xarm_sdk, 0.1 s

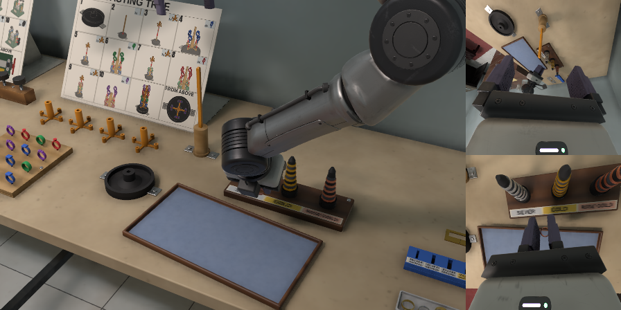R 56 -230 85, 58 -2 -81, -3 -100 1, 17. L 279 13 319, -20 -18 -96, 67 -74 0, 94. Base. Camera -669 -430 670, 77 27 -57, 34 -94 0
right.set_servo_cartesian([56.1, -230.3, 85.1, 179.6, -35.6, -1.3])
right.set_gripper_position(154)
left.set_servo_cartesian([278.7, 13.4, 319.3, -180.0, 15.6, 42.2])
left.set_gripper_position(850)
base.move(0.0, 0.0, 0.0)

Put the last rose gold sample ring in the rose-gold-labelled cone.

right.set_servo_cartesian([77.1, -265.2, 108.0, 179.6, -35.8, -1.3])
right.set_gripper_position(131)
left.set_servo_cartesian([279.0, 13.3, 319.3, -180.0, 15.6, 42.2])
base.move(0.0, 0.1, 0.0)
